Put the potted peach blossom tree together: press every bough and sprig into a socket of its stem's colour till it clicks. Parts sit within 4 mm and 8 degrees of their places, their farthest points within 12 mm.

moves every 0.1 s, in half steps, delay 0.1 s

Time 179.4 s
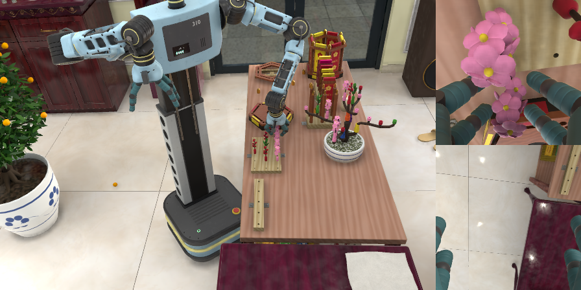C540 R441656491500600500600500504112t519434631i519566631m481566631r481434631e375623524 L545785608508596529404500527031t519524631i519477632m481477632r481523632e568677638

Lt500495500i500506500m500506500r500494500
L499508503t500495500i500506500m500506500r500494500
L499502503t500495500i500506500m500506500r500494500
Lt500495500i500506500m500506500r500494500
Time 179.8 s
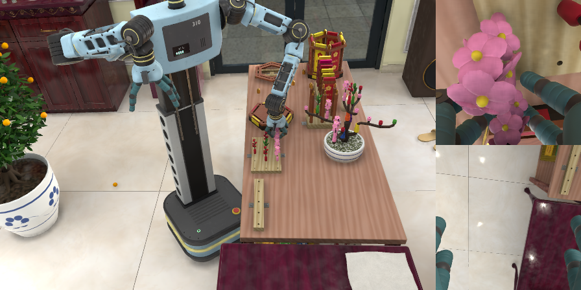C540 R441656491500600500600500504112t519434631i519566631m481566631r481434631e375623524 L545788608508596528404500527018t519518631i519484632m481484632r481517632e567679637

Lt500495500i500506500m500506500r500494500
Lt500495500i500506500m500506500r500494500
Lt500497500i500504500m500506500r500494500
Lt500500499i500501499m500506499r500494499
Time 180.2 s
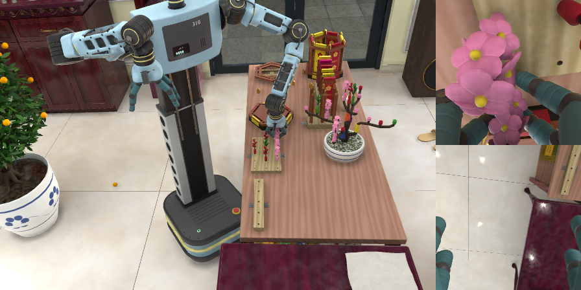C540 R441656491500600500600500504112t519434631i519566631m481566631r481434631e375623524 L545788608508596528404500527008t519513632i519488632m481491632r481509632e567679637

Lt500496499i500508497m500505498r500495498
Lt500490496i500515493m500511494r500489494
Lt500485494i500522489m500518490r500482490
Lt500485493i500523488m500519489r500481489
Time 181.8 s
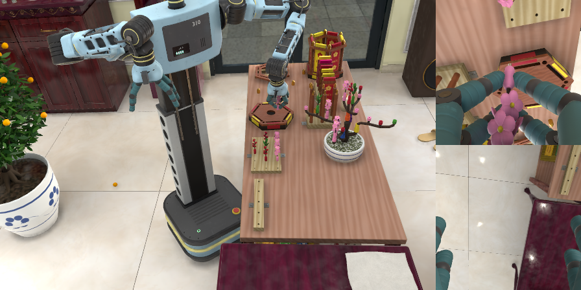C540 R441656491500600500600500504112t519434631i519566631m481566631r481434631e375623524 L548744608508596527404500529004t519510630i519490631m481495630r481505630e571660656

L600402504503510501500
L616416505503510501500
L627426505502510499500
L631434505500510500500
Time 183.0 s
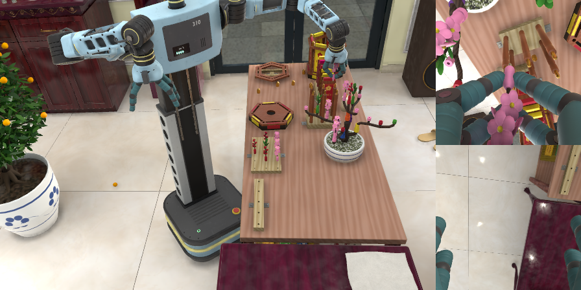C540 R441656491500600500600500504112t519434631i519566631m481566631r481434631e375623524 L611713609511596526411499545004t519510630i519490631m481495630r481505630e570652663

L638508504500510496500
L626534503500510496500
L597560503500508496500
L562578503
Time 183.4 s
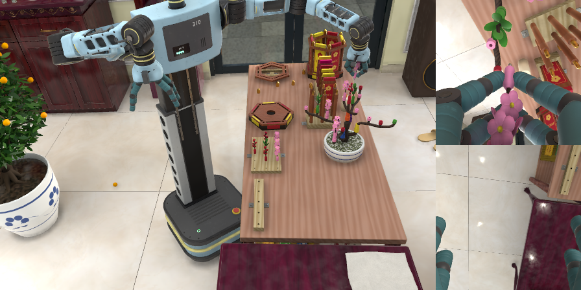C540 R441656491500600500600500504112t519434631i519566631m481566631r481434631e375623524 L630716609512596525413498549004t519510630i519490631m481495630r481505630e572652654

L532578502500504496500
L512570501
L503550501
L498528501
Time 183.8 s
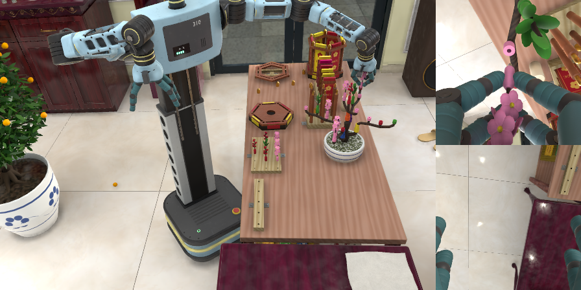C540 R442656491500600500600500504112t519434631i519566631m481566631r481434631e375623524 L636728609514596525414499550004t519510630i519490631m481495630r481505630e573656646

hold
hold
L496500502
hold
L496500502
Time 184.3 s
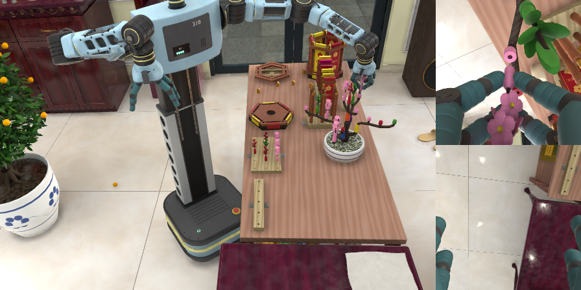C540 R441656491500600500600500504112t519434631i519566631m481566631r481434631e375623524 L636731609515596525414500551004t519510630i519490631m481495630r481505630e573657645

L496506502498500496500
L494512501497500495500
L494518501
L496524502
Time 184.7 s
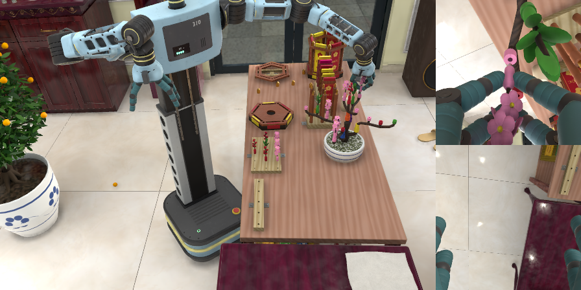C540 R441656491500600500600500504112t519434631i519566631m481566631r481434631e375623524 L636732609516596524414502551004t519510630i519490631m481495630r481505630e573657646

L499532503
L499538503t500488495i500523488
L499530503
hold
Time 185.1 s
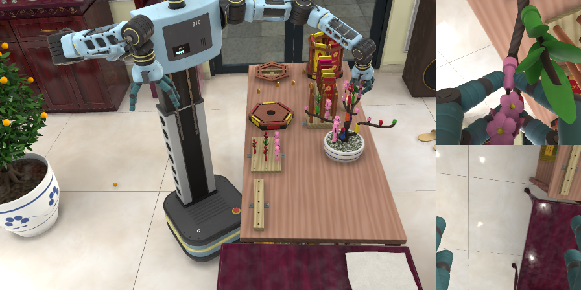C540 R441656491500600500600500504112t519434631i519566631m481566631r481434631e375623524 L636737609517596524414503551004t519511630i519491631m481495630r481505630e573659645

hold
hold
L499504503
L498496501t500486494i500523488
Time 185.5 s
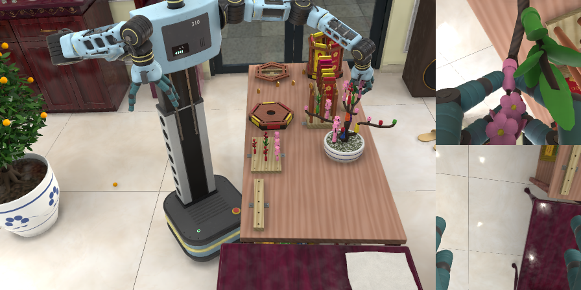C540 R441656491500600500600500504112t519434631i519566631m481566631r481434631e375623524 L636737609517596523414503550005t518511630i519490631m481495630r481505630e573659645

L498494501
hold
hold
hold
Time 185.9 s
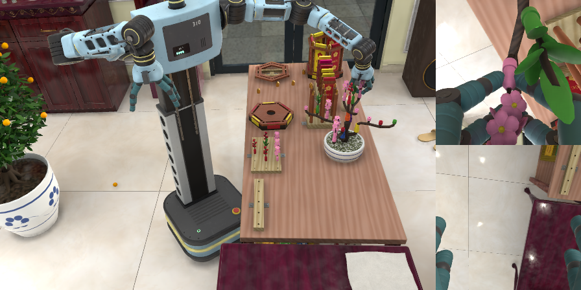C540 R442656491500600500600500504112t519434631i519566631m481566631r481434631e375623524 L636737609517596524414503551005t518511631i519490631m481495630r481505630e573659646

hold
hold
L496496500
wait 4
L496494500
hold
hold
hold
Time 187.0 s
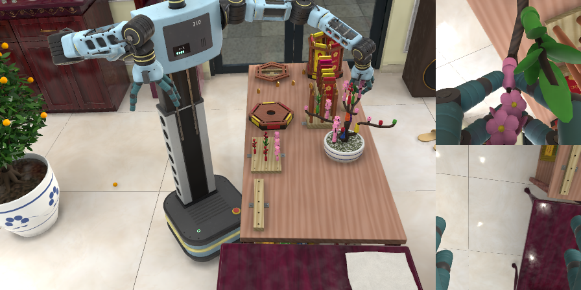C540 R442656491500600500600500504112t519434631i519566631m481566631r481434631e375623524 L636736609517596524414502551006t518512631i519489632m481494630r481506630e573659646

hold
Lt500493497i500512495m500509495r500491495
Lt500500499i500501500m500499500r500499500
Lt500502500i500498500m500498500r500502500
Lt500504500i500496500m500496500r500504500
Lt500510500i500489499m500488500r500513500
Lt500522500i500478499m500476501r500524501
Lt500517500i500481499m500478501r500523501
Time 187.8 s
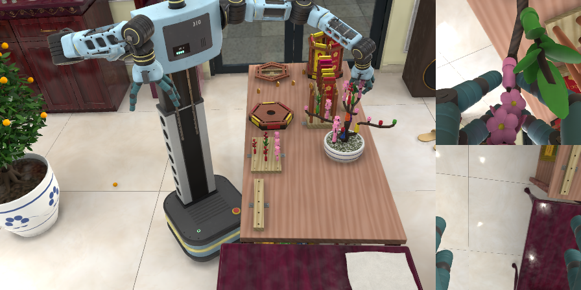C540 R441656491500600500600500504112t519434631i519566631m481566631r481434631e375623524 L635736609517596524414503551015t518516631i519485632m481490630r481510630e573659646

Li500487499m500484500r500516500
Li500495499
hold
L496484502m500498500
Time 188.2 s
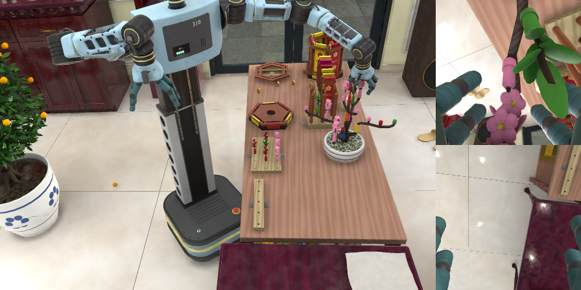C540 R441656491500600500600500504112t519434631i519566631m481566631r481434631e375623524 L635736609517596524414503551050t518533631i519467631m481469631r481531631e573659646

L496462502r500501500
L496430502
L496402502e501466520
L496378502
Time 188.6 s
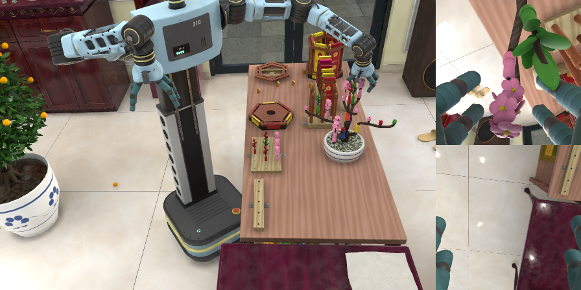C540 R442656491500600500600500504112t519434631i519566631m481566631r481434631e375623524 L635731609517596524414503551051t518533631i519467631m481467631r481533631e573657648

L496364502500502500500
L478370495499504503500
L445388483498508505500
L412420470497512508500
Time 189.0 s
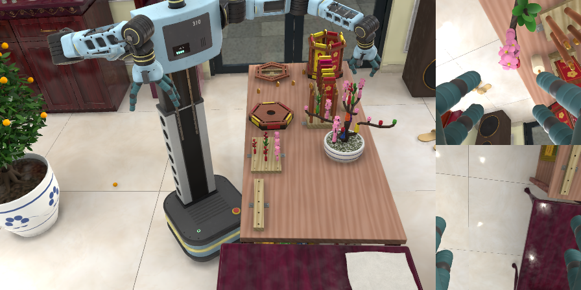C540 R441656491500600500600500504112t519434631i519566631m481566631r481434631e375623524 L635711609517596523414503552051t518533631i519467631m481467631r481533631e573651652

L384458459497514508500
L371488454495514509500
L363512452496516511500
L363526452496516511500
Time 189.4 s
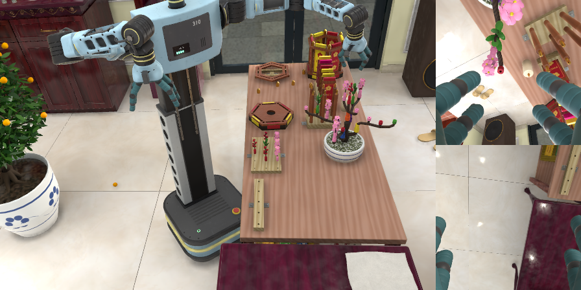C540 R441656491500600500600500504112t519434631i519566631m481566631r481434631e375623524 L619702603516597520418501558051t518533631i519467631m481467631r481533631e572650658

L363534452495516512500
L364540451495516512500
L364544451495516512500
L365548452494516510500e507504479
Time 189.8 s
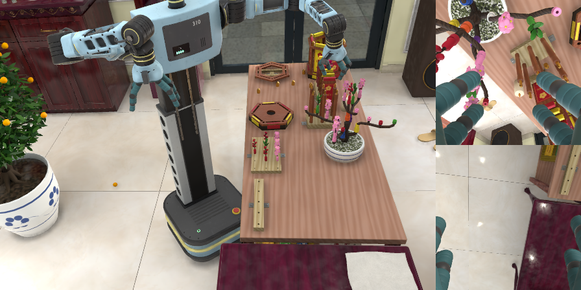C540 R441656491500600500600500504112t519434631i519566631m481566631r481434631e375623524 L596708593512598516425499566051t518533631i519467631m481467631r481533631e571651659

L365552452494516510500e509504469
L366554454494516510500
L368556453494516510500
L369558455494516510500
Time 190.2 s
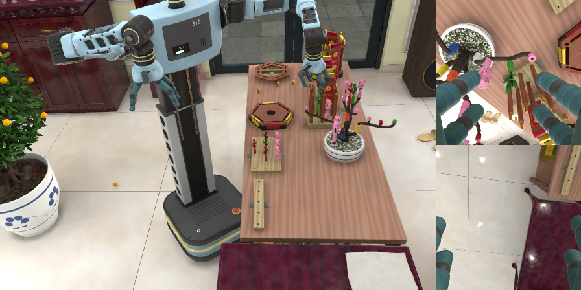C540 R441657491500600500600500504112t519434631i519566631m481566631r481434631e375623524 L577715586510599512430498571051t518533631i519467631m481467631r481533631e572651656

L369560455492516511500
L371562454492516511500
L372566456492516511500
L374570457493516508500e497528412
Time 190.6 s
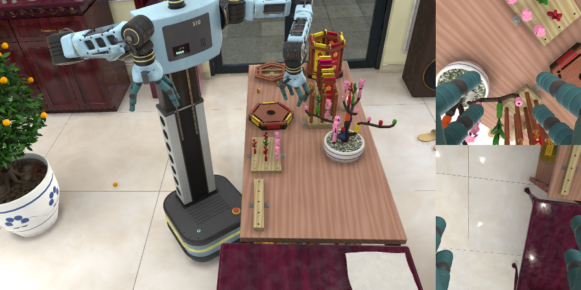C540 R441656491500600500600500504112t519434631i519566631m481566631r481434631e375623524 L557724578507599508437498577051t518533631i519467631m481467631r481533631e573655647

L377576458493516508500e492536410
L382584460493518508500e485544410
L388594462491518509500e478552415
L404604467491516509500
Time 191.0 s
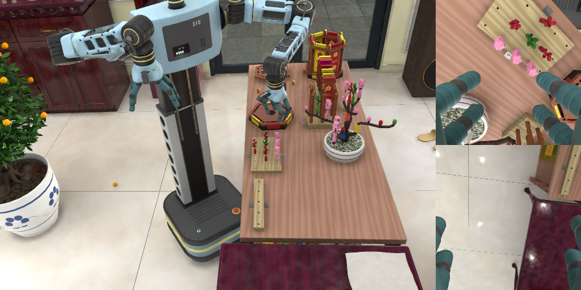C540 R441656491500600500600500504112t519434631i519566631m481566631r481434631e375623524 L538736571504600505444498583051t518533631i519467631m481467631r481533631e573660633

L426616476492512506500
L449620487494508505500
L471616496
L485600501
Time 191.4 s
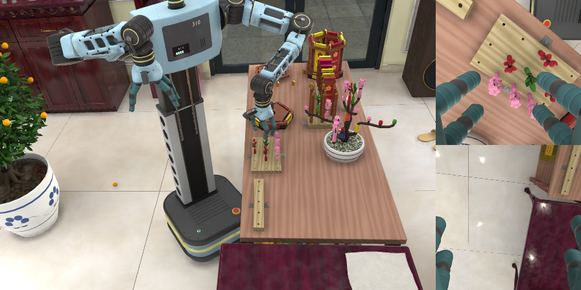C540 R441657491500600500600500504112t519434631i519566631m481566631r481434631e375623524 L526753566501600501450499587051t518533631i519467631m481467631r481533631e568669622

L493580504498502501500
L497556504
hold
L499514503
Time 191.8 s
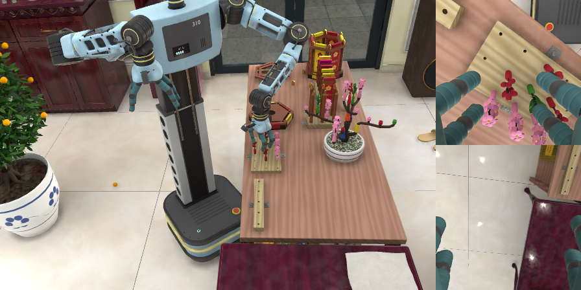C540 R441656491500600500600500504112t519434631i519566631m481566631r481434631e375623524 L524767566500600501451500587051t518533631i519467631m481467631r481533631e565676619

hold
hold
hold
hold
hold
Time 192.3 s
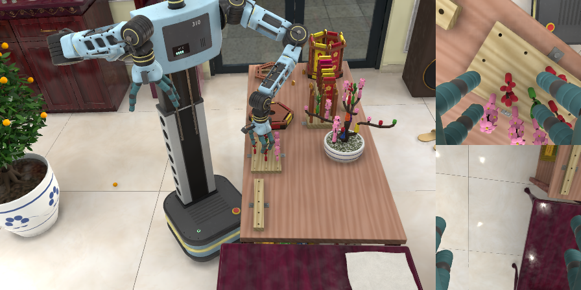C540 R441657491500600500600500504112t519434631i519566631m481566631r481434631e375623524 L524769566500600500451500587051t518533631i519467631m481467631r481533631e564677619

hold
L502500504
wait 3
L501522502t500495500i500505500m500505500r500495500e496504491
L502546504
L502570504t500495500m500505500r500495500
L499580503t500495500i500505500m500505500r500495500
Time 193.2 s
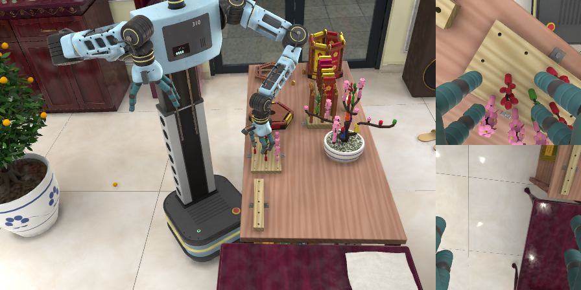C540 R441657491500600500600500504112t519434631i519566631m481566631r481434631e375623524 L524772566500600500451500587045t518530631i519469631m481470631r481530631e564678619

L499580503t500495500i500505500m500505500r500495500
L499570503t500495500m500506500r500495500
L499554503t500495500i500505500m500506500r500495500
L499538503t500495500i500505500m500506500r500495500
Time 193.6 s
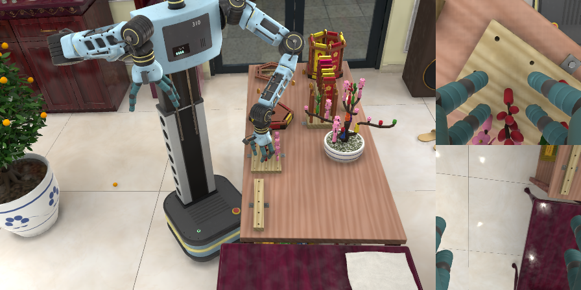C540 R441656491500600500600500504112t519434631i519566631m481566631r481434631e375623524 L524784566500600501451499587034t518524631i519474631m481475631r481525631e560684616

L502522504t500495500m500506500r500495500
L501510502t500495500i500504500m500506500r500495500
Lt500495500i500504500m500506500r500495500
Lt500495500i500504500m500506500r500495500
